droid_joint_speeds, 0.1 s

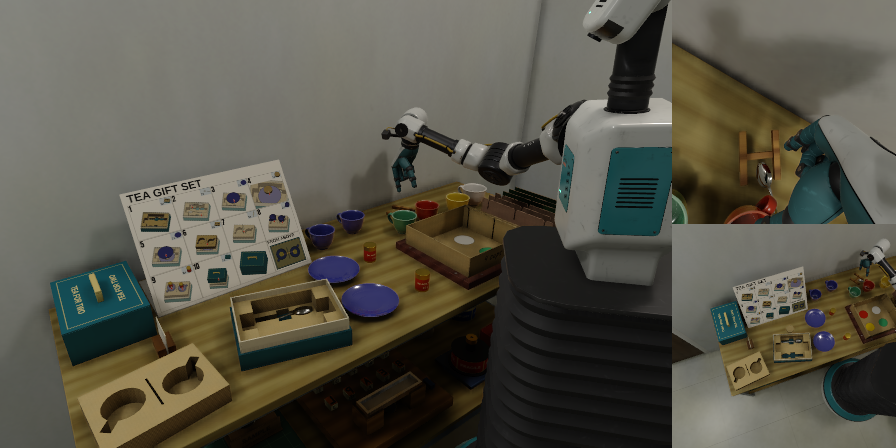R joints 34 50 71 38 -99 32, 439 -590 101, -29 35 -89, 59 -67 -45, 57, tips 15 -3 124, 15 94 127, 6 44 74, -10 40 66, -22 39 59. Torso joints 322. Base. Camera 289 892 673, 23 -87 -43, -97 -25 -3

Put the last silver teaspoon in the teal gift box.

[-0.13, 0.00, 0.13, 0.03, 0.20, -0.62, 0.41, 0.000, 0.000, 0.000, 0.000, 0.000, 0.000, 0.000, 0.000, 0.000, 0.000, 0.000, 0.000, 0.000, 0.000, 0.000, 0.000, 0.000, 0.000, 0.00]
